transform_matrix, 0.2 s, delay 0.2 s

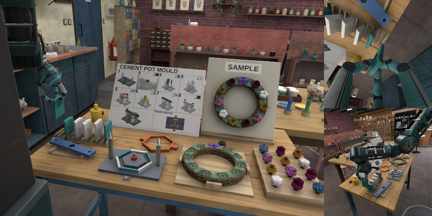R 519 231 175, 28 1 -96, 12 99 4, 13, tips 0 -19 152, 10 6 150, -13 7 150. Base. Camera -337 -325 520, 92 11 -37, 14 -99 4
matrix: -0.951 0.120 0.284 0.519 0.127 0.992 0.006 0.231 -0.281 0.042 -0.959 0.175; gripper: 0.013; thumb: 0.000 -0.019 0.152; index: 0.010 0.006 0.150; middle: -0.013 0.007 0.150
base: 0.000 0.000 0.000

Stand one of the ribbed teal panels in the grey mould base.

matrix: -0.772 0.370 0.517 0.507 0.531 0.822 0.205 0.195 -0.349 0.432 -0.831 0.188; gripper: 0.000; thumb: -0.001 -0.003 0.144; index: 0.011 0.000 0.149; middle: -0.005 -0.005 0.144
